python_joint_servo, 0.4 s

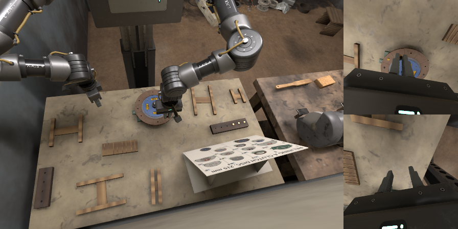R joints 82 34 -126 135 -64 -33 76, 299 -252 112, 0 0 -100, -94 -34 0, 43. L joints 83 7 -113 98 -68 -10 -2, 445 64 118, 0 0 -100, -4 -100 0, 9. Torso joints 917. Base. Camera 803 -69 878, -42 18 -89, 22 97 9
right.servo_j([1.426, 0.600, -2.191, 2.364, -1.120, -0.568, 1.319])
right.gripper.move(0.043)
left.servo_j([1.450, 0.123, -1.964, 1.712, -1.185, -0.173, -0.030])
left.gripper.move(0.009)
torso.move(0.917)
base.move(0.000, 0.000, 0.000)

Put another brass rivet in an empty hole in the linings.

right.servo_j([1.426, 0.597, -2.192, 2.365, -1.121, -0.568, 1.324])
left.servo_j([1.356, 0.007, -1.991, 1.562, -1.147, -0.211, -0.054])
left.gripper.move(0.000)
